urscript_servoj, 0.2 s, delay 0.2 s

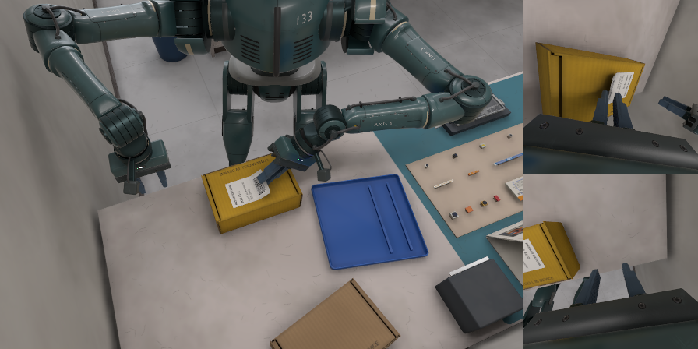R joints 121 55 -118 103 -74 84 23, 455 -282 142, 1 0 -100, 35 -94 0, 40. L joints 85 39 -92 122 70 -45 110, 411 -25 99, 25 -66 -71, 25 -66 71, 10. Torso joints 308. Base. Camera 864 -17 865, -52 -2 -86, -2 100 -1
servoj([2.1078, 0.9522, -2.0587, 1.7936, -1.2885, 1.4670, 0.3980]) # right
rq_move(162) # right
servoj([1.4777, 0.6776, -1.6000, 2.1264, 1.2188, -0.7802, 1.9173]) # left
rq_move(231) # left
set_torso([0.308])
set_base([0.000, 0.000, 0.0000])

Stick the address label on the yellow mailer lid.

servoj([2.1084, 0.9518, -2.0586, 1.7947, -1.2890, 1.4669, 0.3995]) # right
servoj([1.6166, 0.5492, -1.5945, 2.0287, 1.4445, -1.0421, 1.8901]) # left
rq_move(199) # left
set_base([0.000, 0.000, 0.0001])
